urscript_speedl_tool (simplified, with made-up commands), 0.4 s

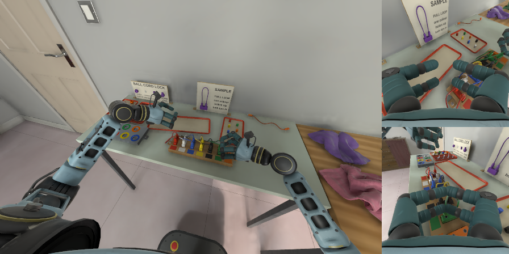R 117 419 328, -78 24 57, 59 0 81, 0, tips 19 -3 109, 19 6 111, -19 5 110, -19 -6 110. L -70 370 443, 74 47 48, 54 0 -84, 21, tips 19 19 109, 19 -19 109, -19 -19 109, -19 19 109. Base. Camera 513, 0 71 70, 100 0 0

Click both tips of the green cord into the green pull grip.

right: speedl(in_tool([-0.016, 0.000, 0.009, 0.00, 0.00, 0.00]), a=5)
right: rq_move(255)
right: set_thumb([0.000, 0.000, 0.000])
right: set_index([0.000, 0.000, 0.000])
right: set_middle([0.000, 0.000, 0.000])
right: set_ring([0.000, 0.000, 0.000])
left: speedl(in_tool([0.000, 0.000, 0.000, 0.00, 0.00, 0.00]), a=5)
left: rq_move(207)
left: set_thumb([0.000, 0.000, 0.000])
left: set_index([0.000, 0.000, 0.000])
left: set_middle([0.000, 0.000, 0.000])
left: set_ring([0.000, 0.000, 0.000])
set_base([0.000, 0.000, 0.000])
